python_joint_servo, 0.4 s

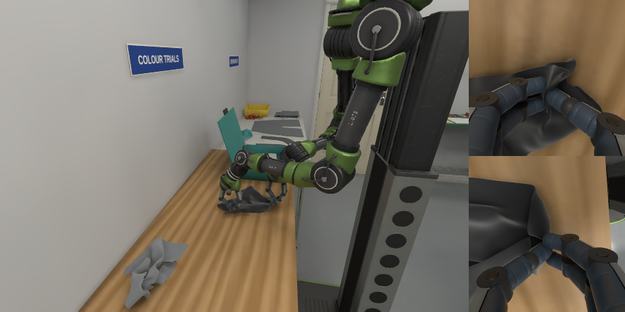R joints -50 -23 111 -36 -69 -112, 298 -58 908, 0 1 -100, -98 18 0, 0, tips 0 -4 146, 12 5 146, -12 5 147. L joints -32 4 83 -25 -56 -137, 485 7 885, -3 0 -100, 100 4 -3, 0, tips 0 8 142, 12 -9 144, -12 -8 144. Torso joints 799. Base. Camera 290 879 1494, 19 -90 -38, -98 -20 0
right.servo_j([-0.870, -0.403, 1.940, -0.633, -1.211, -1.962])
right.gripper.move(0.000)
right.move_thumb(0.000, -0.004, 0.146)
right.move_index(0.012, 0.005, 0.146)
right.move_middle(-0.012, 0.005, 0.147)
left.servo_j([-0.566, 0.068, 1.443, -0.437, -0.981, -2.394])
left.gripper.move(0.000)
left.move_thumb(0.000, 0.008, 0.142)
left.move_index(0.012, -0.009, 0.144)
left.move_middle(-0.012, -0.008, 0.144)
torso.move(0.799)
base.move(0.000, 0.000, 0.000)

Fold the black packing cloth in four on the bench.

right.move_thumb(0.000, 0.019, 0.132)
right.move_index(0.012, -0.012, 0.138)
right.move_middle(-0.012, -0.013, 0.138)
left.servo_j([-0.568, 0.039, 1.587, -0.442, -1.084, -2.401])
left.move_thumb(0.000, -0.005, 0.135)
left.move_index(0.012, 0.002, 0.139)
left.move_middle(-0.012, 0.004, 0.140)
